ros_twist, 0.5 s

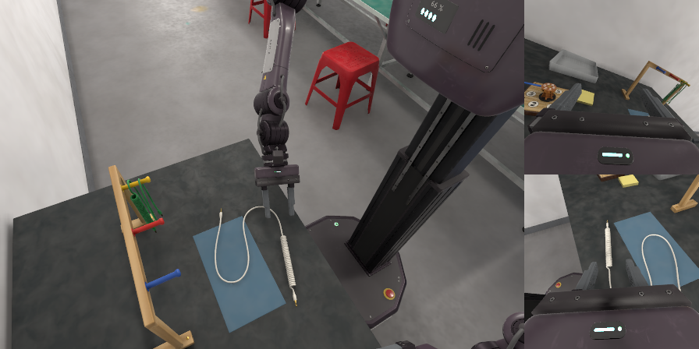R 348 -76 89, 28 71 -64, 94 -34 3, 52. L 419 340 184, 96 -28 -7, -23 -90 37, 110. Base. Camera 583 253 777, -29 -53 -80, -88 47 1

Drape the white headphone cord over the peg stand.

right_twist: {linear: {x: -0.003, y: 0.050, z: -0.022}, angular: {x: -0.13, y: 0.09, z: 0.00}}
right_gripper: {position: 0.052}
left_twist: {linear: {x: 0.000, y: 0.002, z: -0.001}, angular: {x: 0.00, y: 0.00, z: 0.00}}
left_gripper: {position: 0.110}
cmd_vel: {linear: {x: 0.000, y: 0.000}, angular: {z: 0.000}}
